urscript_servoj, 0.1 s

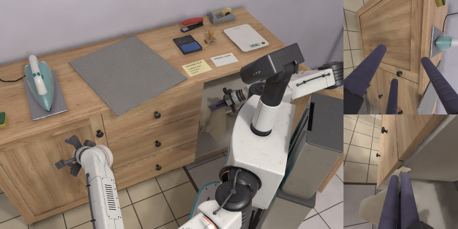R joints 86 139 49 127 -22 -25 4, 301 -479 564, 77 31 -55, 58 1 82, 9. L joints 80 62 105 117 44 61 110, 699 182 815, 72 -34 -61, 55 -26 79, 81. Torso joints 483. Camera 101 748 1855, 22 -63 -74, -94 -35 2
servoj([1.4972, 2.4211, 0.8558, 2.2143, -0.3861, -0.4338, 0.0775]) # right
rq_move(236) # right
servoj([1.3955, 1.0907, 1.8332, 2.0349, 0.7649, 1.0681, 1.9155]) # left
rq_move(77) # left
set_torso([0.483])

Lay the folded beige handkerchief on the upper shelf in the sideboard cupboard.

servoj([1.4979, 2.4215, 0.8554, 2.2140, -0.3857, -0.4347, 0.0772]) # right
rq_move(241) # right
